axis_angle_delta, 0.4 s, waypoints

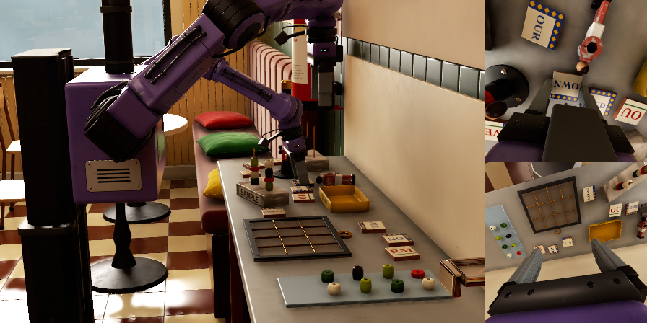R 489 25 1071, 0 0 -100, 0 100 0, 94. L 499 425 781, 21 2 -98, 8 -100 0, 54. Base. Camera 230 -1532 1296, 5 97 -23, 100 -6 -2

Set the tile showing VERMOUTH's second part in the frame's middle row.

right position: 0.9 -1.6 0.0; rotation: -0.01 0.00 -1.00 3.1; gripper: 7.6
left position: 0.0 -0.5 1.5; rotation: 0.88 -0.30 -0.36 0.1; gripper: 4.9
base: 0.0 0.0 0.0
